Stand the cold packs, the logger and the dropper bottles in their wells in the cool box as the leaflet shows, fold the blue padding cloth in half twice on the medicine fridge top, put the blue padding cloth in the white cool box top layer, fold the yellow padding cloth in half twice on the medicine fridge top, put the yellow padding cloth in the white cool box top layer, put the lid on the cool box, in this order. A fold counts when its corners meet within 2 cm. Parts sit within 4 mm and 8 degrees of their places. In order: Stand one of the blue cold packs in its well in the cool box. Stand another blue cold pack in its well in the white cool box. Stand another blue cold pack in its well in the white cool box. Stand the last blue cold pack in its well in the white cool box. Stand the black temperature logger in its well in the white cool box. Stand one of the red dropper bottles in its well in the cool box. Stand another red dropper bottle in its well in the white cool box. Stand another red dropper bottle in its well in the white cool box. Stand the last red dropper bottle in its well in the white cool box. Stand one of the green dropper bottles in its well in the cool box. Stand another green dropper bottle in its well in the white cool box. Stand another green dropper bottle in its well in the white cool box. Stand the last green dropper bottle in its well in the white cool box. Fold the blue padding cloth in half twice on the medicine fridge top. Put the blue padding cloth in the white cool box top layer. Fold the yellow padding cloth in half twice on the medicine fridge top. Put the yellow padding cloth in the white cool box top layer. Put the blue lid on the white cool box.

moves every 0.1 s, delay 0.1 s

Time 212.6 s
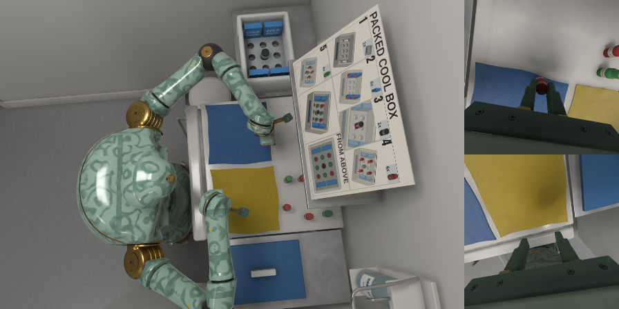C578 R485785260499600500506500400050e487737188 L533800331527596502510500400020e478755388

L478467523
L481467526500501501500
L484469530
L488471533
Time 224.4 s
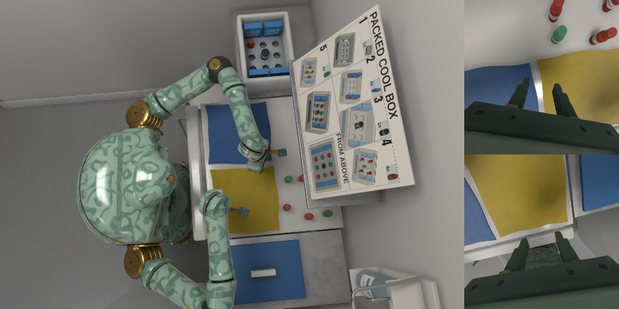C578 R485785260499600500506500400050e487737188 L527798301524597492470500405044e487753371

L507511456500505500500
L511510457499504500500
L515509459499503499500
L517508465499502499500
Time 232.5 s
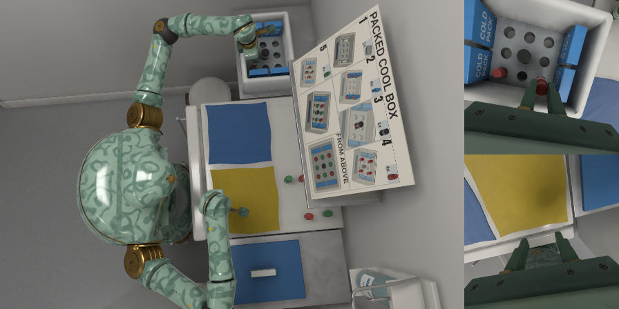C578 R485785260499600500506500400050e487737188 L520790404526596503510500400020e439761414

L498513498
L498508498
hold
L499500500
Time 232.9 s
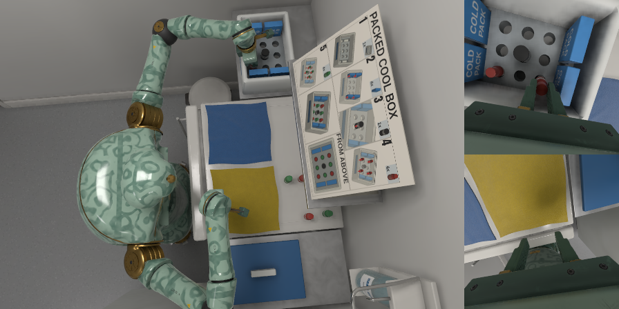C578 R485785260499600500506500400050e487737188 L519795404526596503510500400020e437763415

hold
hold
L501500500
L501502500
L501503500
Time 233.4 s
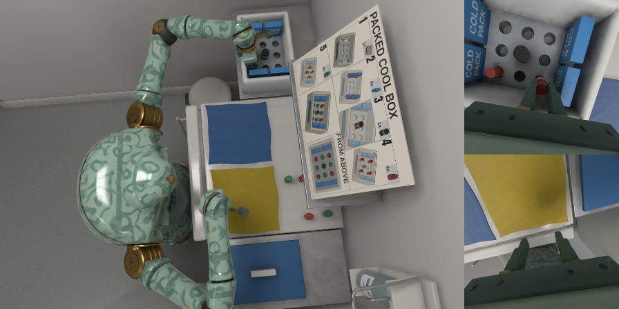C578 R485785260499600500506500400050e487737188 L520795404526596503510500400020e437763415

L500503500
L500503500
L499504500
L499504500
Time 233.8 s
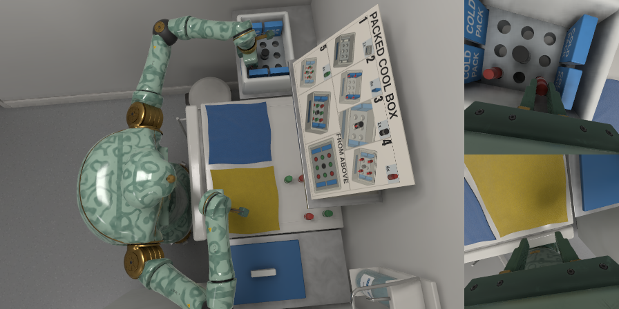C578 R485785260499600500506500400050e487737188 L520797404526596503510500400020e438764415

L499503500
L500502500
L500503500
L499503500
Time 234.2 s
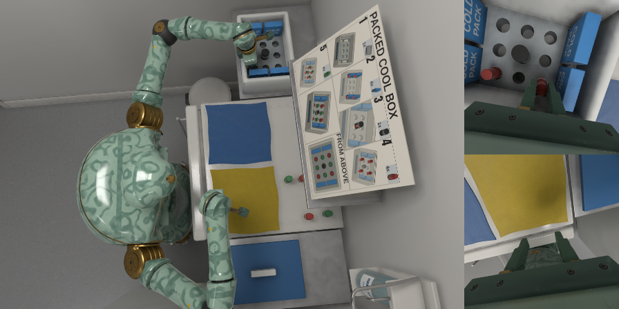C578 R485785260499600500506500400050e487737188 L520799404526596503510500400020e437764415

L499499500
hold
hold
hold
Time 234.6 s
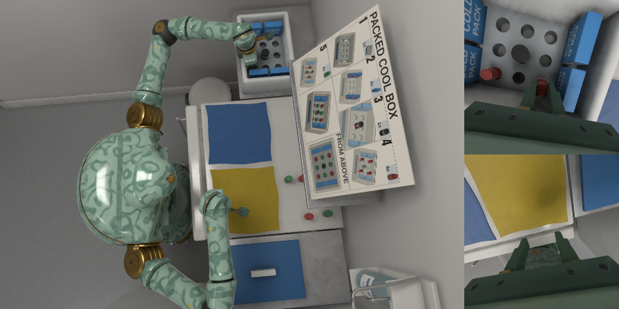C578 R485785260499600500506500400050e487737188 L520799404526596503510500400020e437765415

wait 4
L499498499
hold
L499498499
L498499499
L499500499
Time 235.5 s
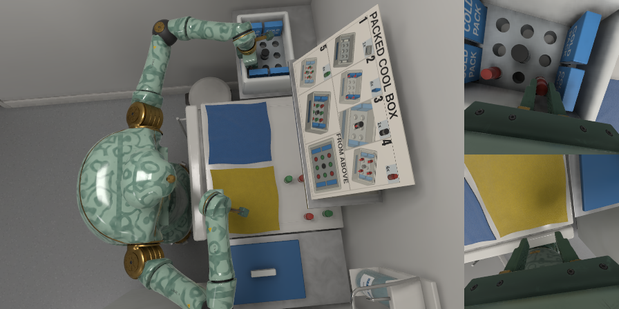C578 R485785260499600500506500400050e487737188 L520799404526596503510500400020e437764415

L499502500
L499503500
L499503500
L500503500
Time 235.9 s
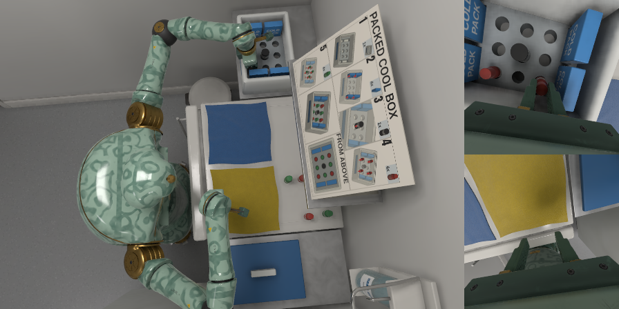C578 R485785260499600500506500400050e487737188 L519799404526596503510500400020e437765415

L500503500
L499503500
L499503500
L499503500
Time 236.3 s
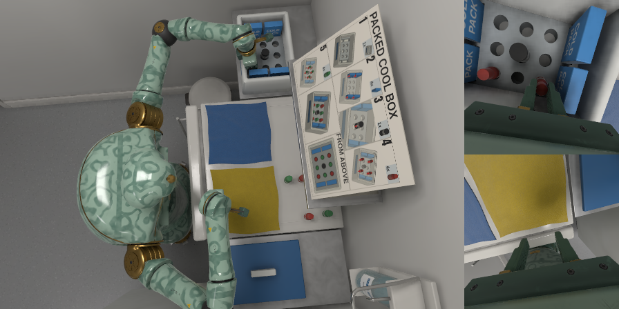C578 R485785260499600500506500400050e487737188 L520801404526596503510500400020e437765415

L499503500
L499503500
L500503500
L500503500
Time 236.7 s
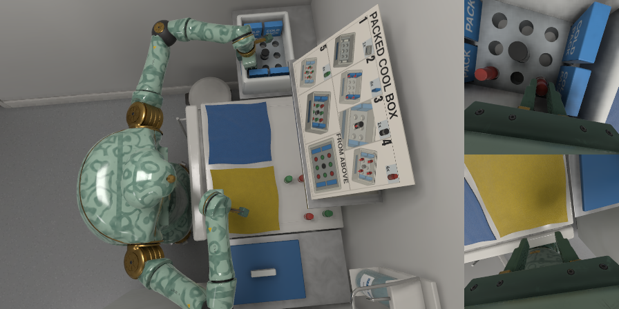C578 R485785260499600500506500400050e487737188 L519803404526596503510500400020e436766415

L499502500
L499502500
L499503500
L500503499
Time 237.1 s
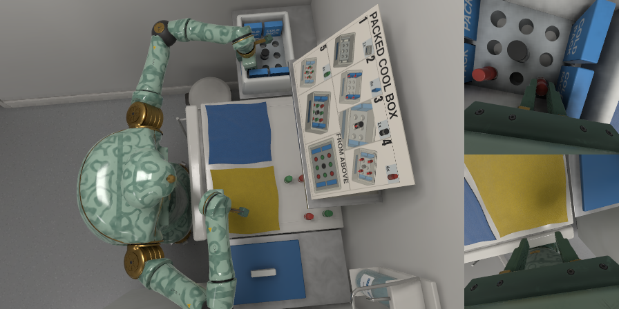C578 R485785260499600500506500400050e487737188 L519804404526596503510500400020e436766415

L500503499
L499503500
L499503500
L499499500
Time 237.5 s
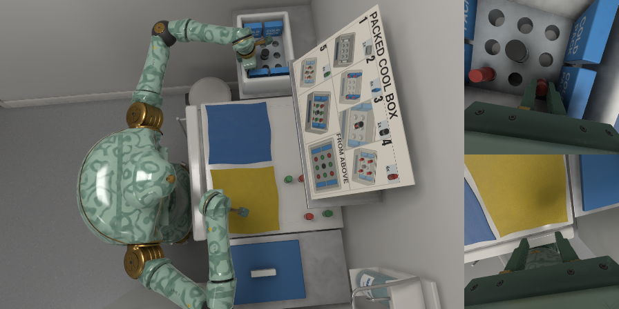C578 R485785260499600500506500400050e487737188 L520805404527596503510500400020e436767416

hold
hold
hold
hold
L500500500
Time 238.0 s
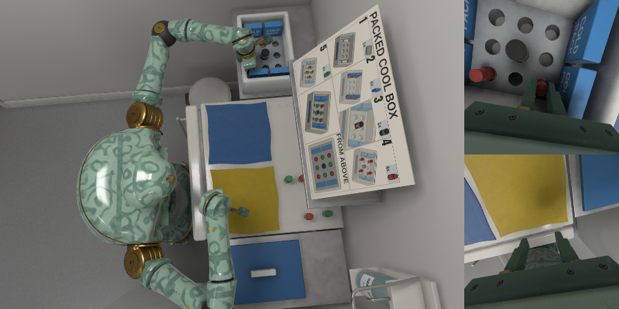C578 R485785260499600500506500400050e487737188 L519805404526596503510500400020e436767416

L500500500500500500510
L499500500500500500508
hold
L499499500
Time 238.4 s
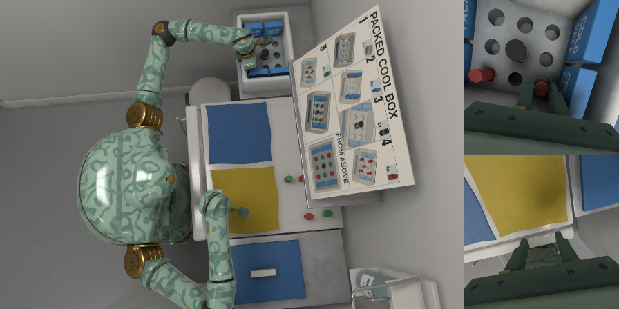C578 R485785260499600500506500400050e487737188 L519805404526596503510500400028e436767416

hold
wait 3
L500489500
L500478500
L500466500
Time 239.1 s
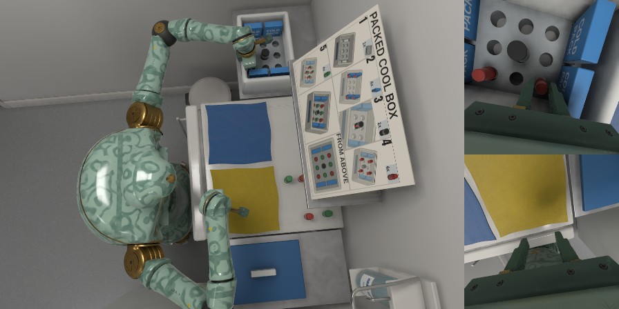C578 R485785260499600500506500400050e487737188 L520802404526596503509500400028e436767415

L500459500
L500456498
L500458493
L499470480501502499500
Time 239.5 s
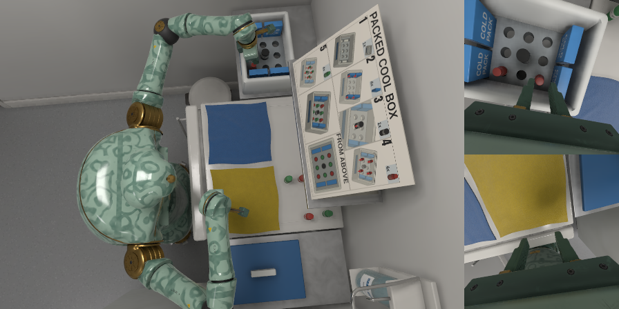C578 R485785260499600500506500400050e487737188 L520786403526596502510500400028e439761414

L499484466501503498500
L498494457500504498500
L498497455500504498503
L498499455500504498500e508492495
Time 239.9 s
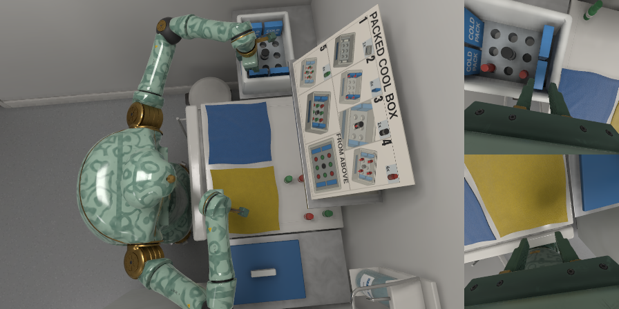C578 R485785260499600500506500400050e487737188 L520780391528596502506501400028e443757412

L499501455500504498505
L502504456499505497500
L504508456499507496500
L506510456499508496500
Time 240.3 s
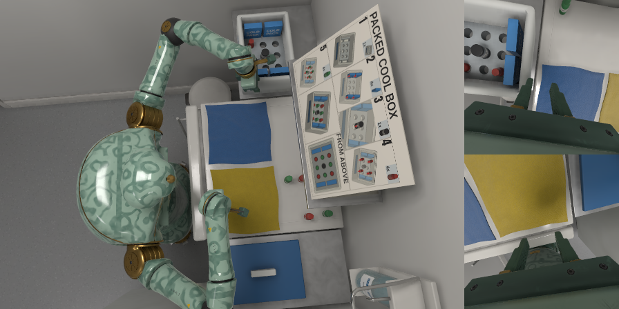C578 R485785260499600500506500400050e487737188 L521780370533594500499501400033e447754409

L507511456499507496505
L508512457498507496500
L508512457498507496500
L508512457499507495500
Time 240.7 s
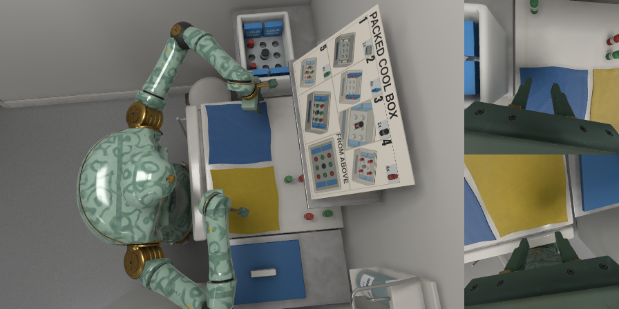C578 R485785260499600500506500400050e487737188 L524784354537593497490501401038e455754406

L509512457499508495500
L512512458499508496500
L514512458499508497503e525499480
L517512459499508497500
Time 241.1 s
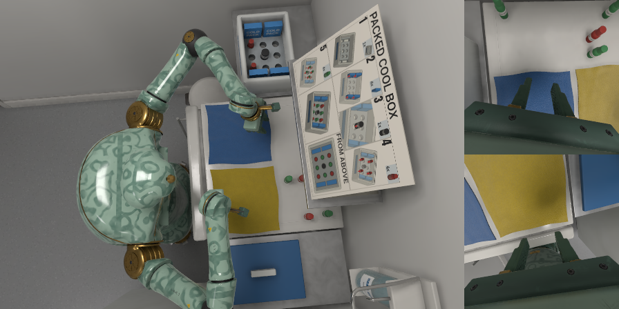C578 R485785260499600500506500400050e487737188 L529790334542590491478501403038e466754399

L519512460499508498500
L520513462499508499500
L521513462499508498500
L522512462499508498500
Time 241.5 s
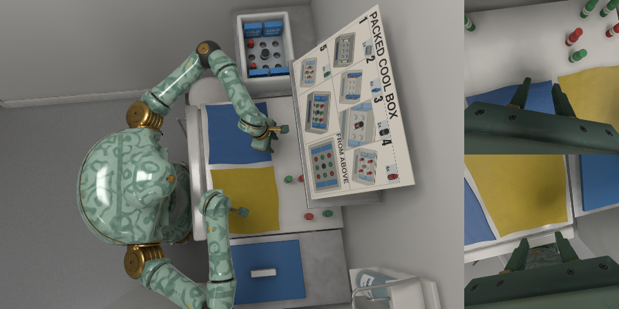C578 R485785260499600500506500400050e487737188 L537796318542589486467501406041e477755389

L524511463499507498500
L528510466499505499500
L530508469
L530506474
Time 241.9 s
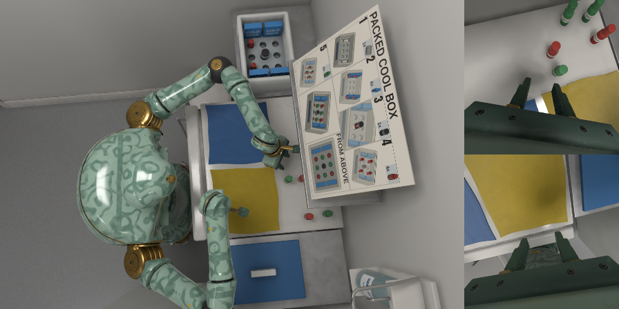C578 R485785260499600500506500400050e487737188 L548800303542589481459500409041e487758376

L527505479
L520503485
L514502491
L507501496
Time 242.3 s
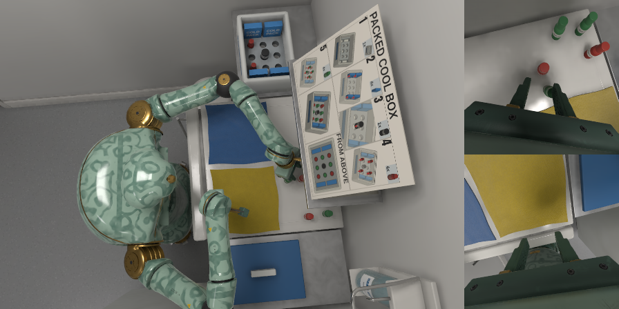C578 R485785260499600500506500400050e487737188 L558802295542589481458500409041e493759364

L502500499
hold
hold
L502501499
L505503498
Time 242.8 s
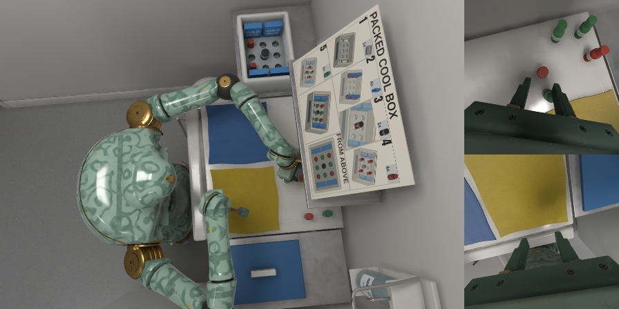C578 R485785260499600500506500400050e487737188 L560802294542589481459500409041e493760362

L507506497500500499500
L509507496
L509508495
L510508496499500500500
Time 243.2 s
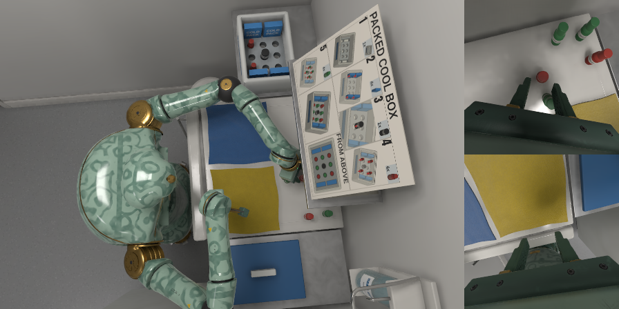C578 R485785260499600500506500400050e487737188 L563805293543588481459501409041e494762360

L509507496
L507506497
L505504497500501499500
L503502498
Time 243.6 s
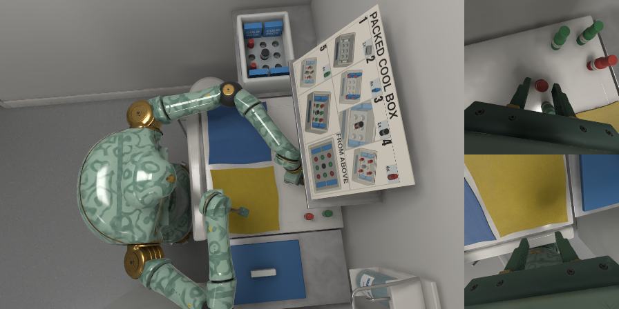C578 R485785260499600500506500400050e487737188 L566808292543588480459500409041e496764356

hold
hold
hold
L500500500500499500460
hold
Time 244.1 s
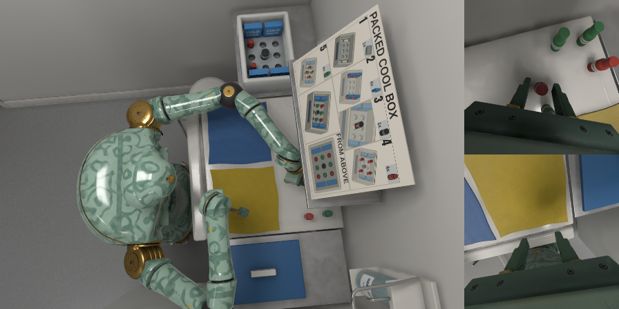C578 R485785260499600500506500400050e487737188 L567809291543588480458500409041e496765356

L499499500500500500500
hold
hold
hold
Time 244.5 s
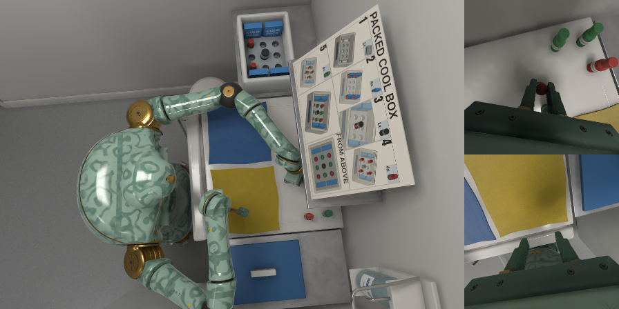C578 R485785260499600500506500400050e487737188 L567809291543588480458500409020e496764356

L497494506
L493488514
L486487525
L480490533
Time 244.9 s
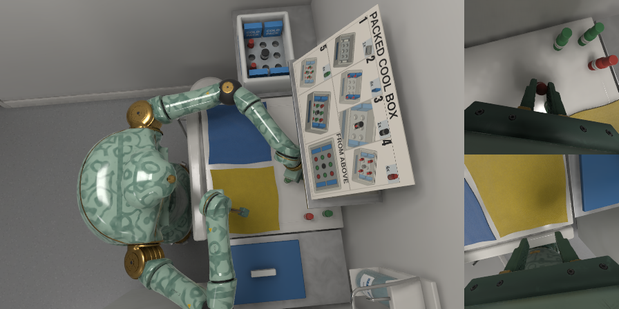C578 R485785260499600500506500400050e487738188 L566806295543588480458500409020e495763358

L475490536500497500500
L472488534500494501500
L469486531500492501500
L468484528501490501500
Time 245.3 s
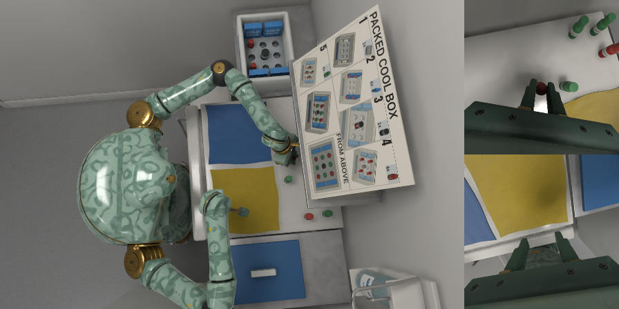C578 R485785260499600500506500400050e487738188 L555801309545588482463500407020e488760374

L467483527501489501500
L467483528500489501500
L470481529500489501500
L473479531501489501500
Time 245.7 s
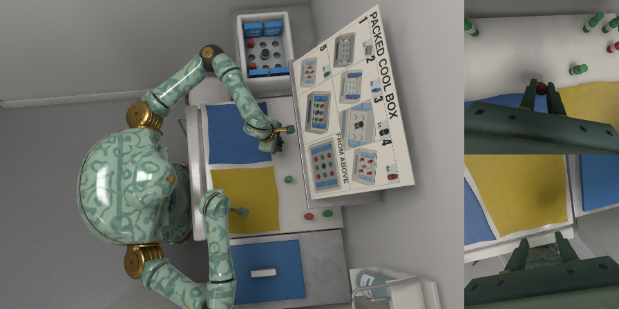C578 R485785260499600500506500400050e487738188 L541795320547588489478500402020e480756386

L477477532501490501500
L480476534500490501500
L482475535500491501500
L484475535500491500500
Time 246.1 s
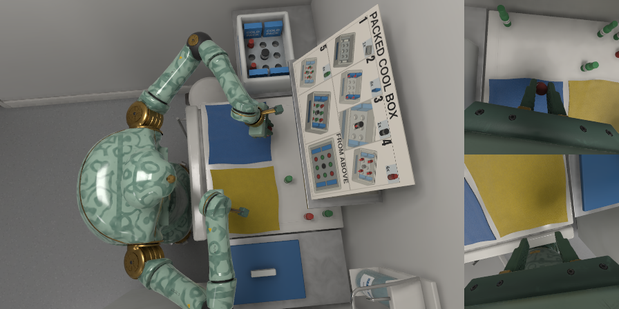C578 R485785260499600500506500400050e487738188 L532785334547588496492499400020e470751395

L484475535501491500500
L485475536501491500500
L488477538500492500500
L493481540500493500500
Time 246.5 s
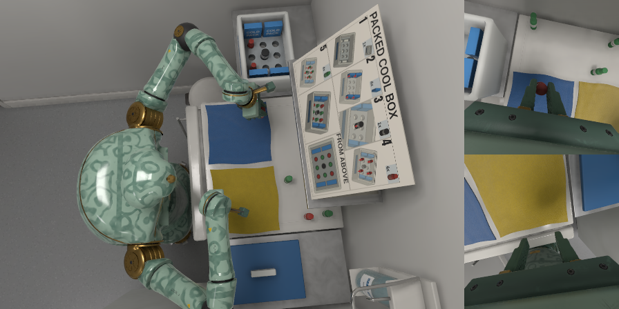C578 R485785260499600500506500400050e487737188 L525775349548588502505500400020e459749401

L498486542
L503490543e479503512
L506493544
L507494543
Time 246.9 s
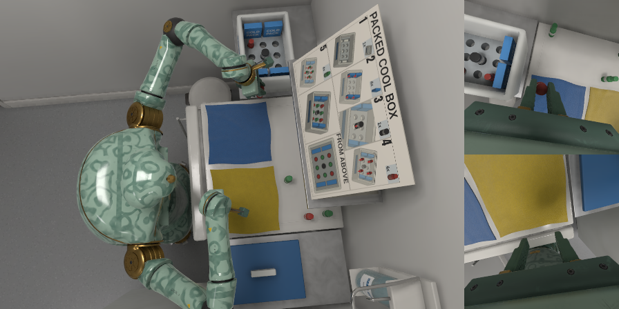C578 R485785260499600500506500400050e487737188 L525770364548588504509500400020e450750407

L508495543
L509495543
L512496542
L516498540
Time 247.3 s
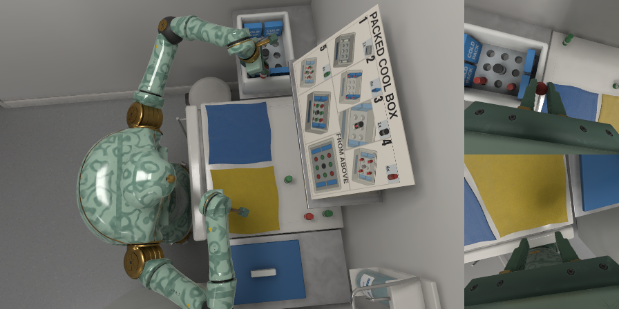C578 R485785260499600500506500400050e487737188 L528768385547588504509500400020e445753410

L520500539
L523502537
L525504535500500499500
L525507532
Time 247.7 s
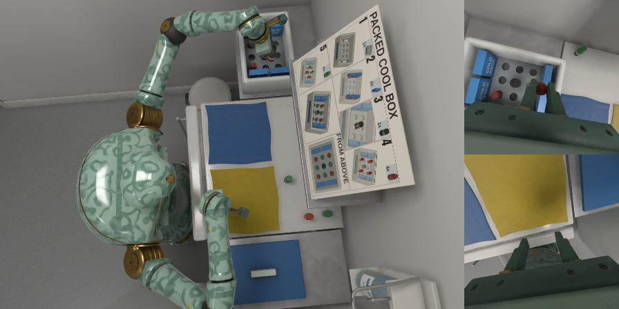C578 R485785260499600500506500400050e487737188 L537769401547588504509500400020e447753409

L520516520
L514523506
L508522498
L504516497
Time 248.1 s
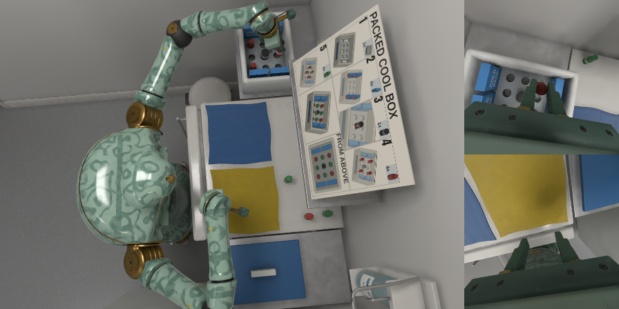C578 R485785260499600500506500400050e487737188 L544777409547588504509500400020e451755408

L502513498
L501513498
L501514498
L501515498
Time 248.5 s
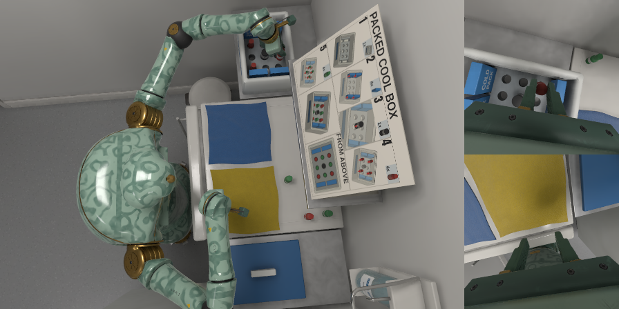C578 R485785260499600500506500400050e487737188 L545783408548588504509500400020e451758409

L501515498
L500514499
L500514499
L501514498
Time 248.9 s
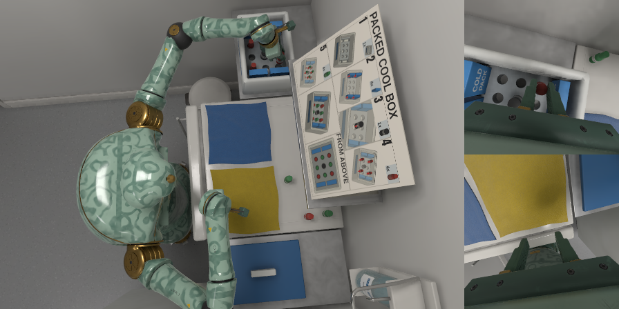C578 R485785260499600500506500400050e487737188 L546789407548588504509500400020e451761410

L501514498
L501513498
L500508499
hold
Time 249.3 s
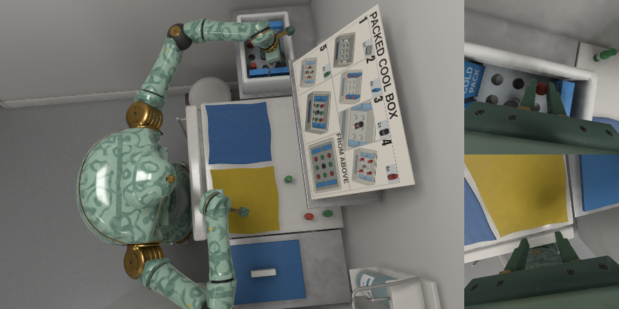C578 R485785260499600500506500400050e487737188 L546795407548588504509500400020e451763410

hold
hold
L499500500
hold
L498500500
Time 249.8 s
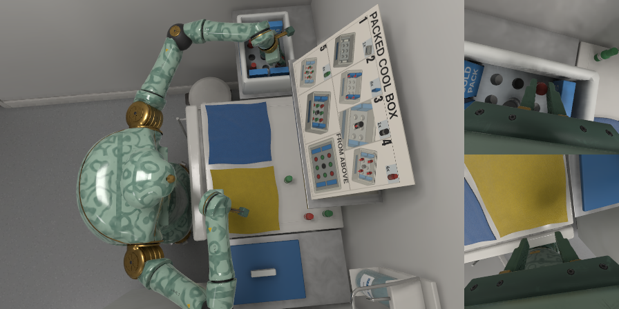C578 R485785260499600500506500400050e487737188 L546796407548588504509500400020e450764411

L498500500
L499501500
L500501500
L500502500
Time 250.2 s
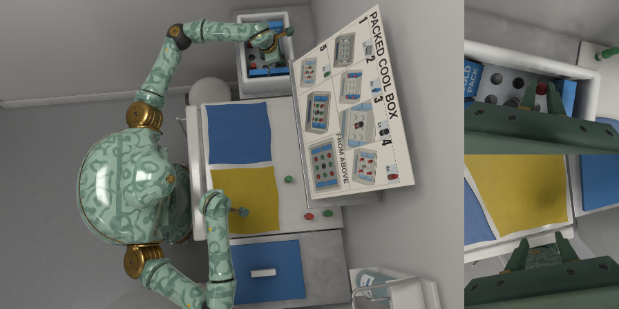C578 R485785260499600500506500400050e487737188 L546796407548588504509500400020e450764411

L499502500
L499503500
L499503500
L499503499
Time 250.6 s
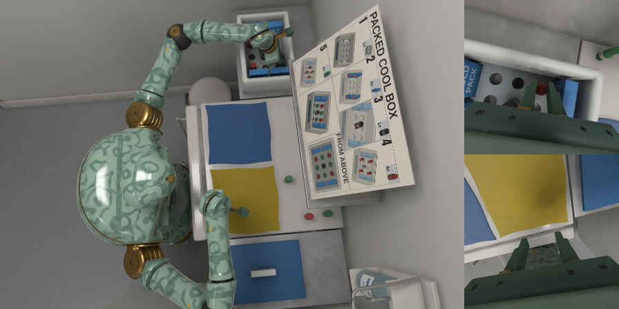C578 R485785260499600500506500400050e487737188 L546797407548588504509500400020e450765411

L500502499
L500502500
L500503500
L499503500
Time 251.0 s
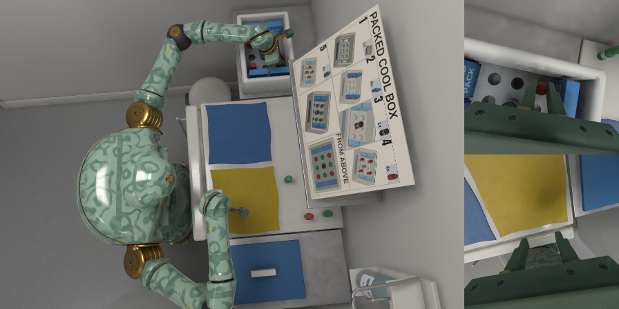C578 R485785260499600500506500400050e487737188 L546799407548588504509500400020e450765411

L499502500
L499502500
L499503500
L499503500
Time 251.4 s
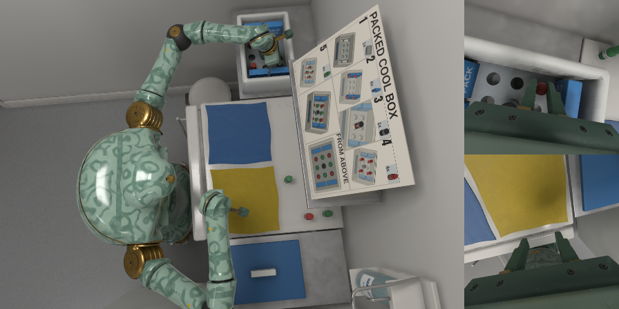C578 R485785260499600500506500400050e487737188 L546800407548588504509500400020e450766411

L500503500e500497500
L500503500
L499502500
L499502500
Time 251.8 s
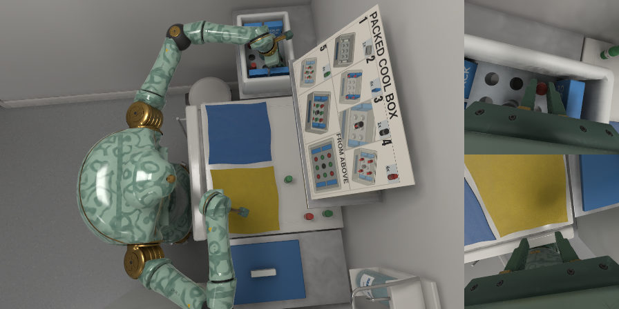C578 R485785260499600500506500400050e487737188 L546802407548588504509500400020e449765411

L499503500
L500503500
L499503500
L499502499
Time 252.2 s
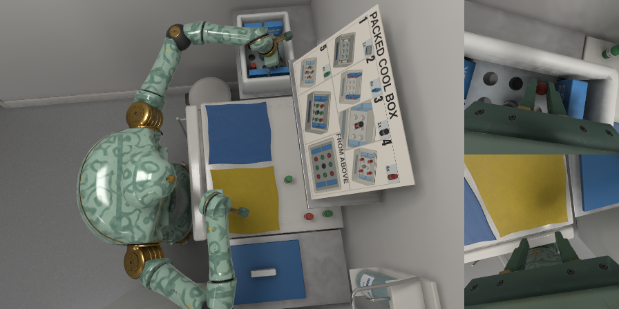C578 R485785260499600500506500400050e487737188 L546803407548588504509500400020e449766411

L499503500
hold
hold
L500501500500500500510
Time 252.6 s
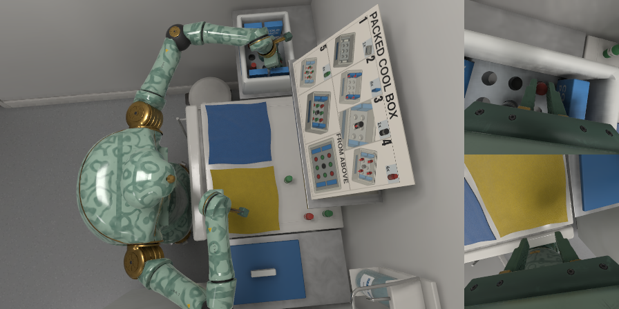C578 R485785260499600500506500400050e487737188 L546804407548588504509500400020e449766412

L500501500500500500508
hold
hold
hold
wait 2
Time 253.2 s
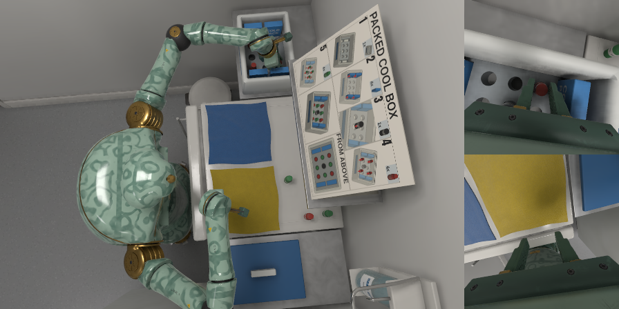C578 R485785260499600500506500400050e487737188 L546805407548588504509500400028e449766412

L499488500
L499476500
L498463500
L498457500
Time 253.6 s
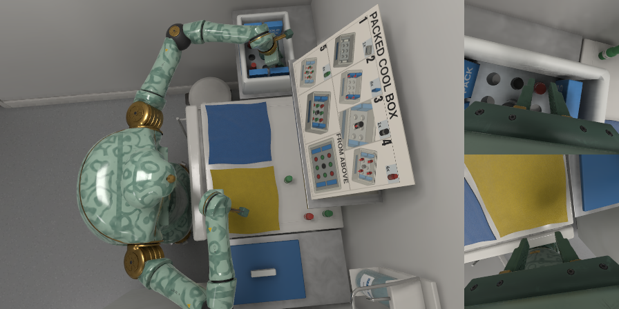C578 R485785260499600500506500400050e487737188 L546798407548588504509500400028e449765411

L495455497
L491458492
L484471479500502500500
L477486468501503500500
